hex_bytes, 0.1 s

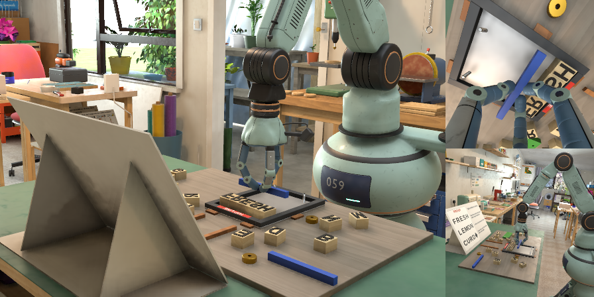R 91 347 1138, 0 100 1, -71 1 -71, 13, tips 0 -16 147, 10 8 145, -12 8 145. Base. Camera 412, 0 23 97, 100 -2 0

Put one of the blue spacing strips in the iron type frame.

800800800800800800FFF800800800800800800800800800800800800
